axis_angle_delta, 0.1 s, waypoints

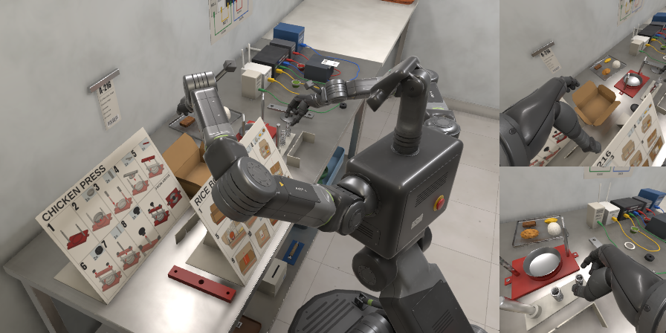R 571 -162 91, 21 50 -84, 92 -39 0, 25, tips 15 19 124, 15 74 126, 6 44 75, -10 40 66, -22 39 60. L 462 291 345, -1 -37 -93, -100 0 0, 96, tips 15 24 117, 21 -117 117, 4 -118 118, -12 -118 115, -28 -115 95. Base. Camera -385 873 1031, 58 -50 -64, -66 -75 0

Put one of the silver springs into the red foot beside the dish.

right position: 0.1 0.1 -1.6; rotation: -0.87 0.44 -0.21 0.5; gripper: 1.8; thumb: 0.0 0.4 0.0; index: 0.0 -0.5 0.0; middle: 0.0 0.0 -0.1; ring: 0.0 0.0 0.0; little: 0.0 -0.1 0.0
left position: 0.0 0.0 0.0; rotation: 0.23 -0.97 0.01 0.4; thumb: 0.0 0.0 0.0; index: 0.0 0.0 0.1; middle: 0.0 0.0 0.0; little: 0.0 0.0 -0.1
base: 0.0 0.0 0.0
